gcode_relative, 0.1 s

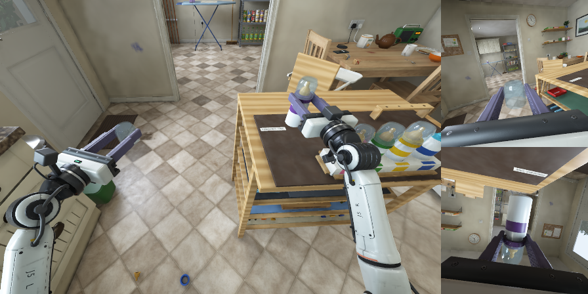R 653 -264 1064, 99 15 0, -15 99 0, 56. L 536 275 1017, 96 -28 -8, -28 -96 0, 55. Base. Head 0 46. Camera 151 0 1351, 70 0 -72, 0 -100 0

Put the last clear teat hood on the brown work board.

T1 G91 G1 X14.2 Y4.3 Z-6.2 A0.0 B0.0 C0.0 S40.0
T2 G91 G1 X0.0 Y0.0 Z0.0 A0.0 B0.0 C0.0 S39.9
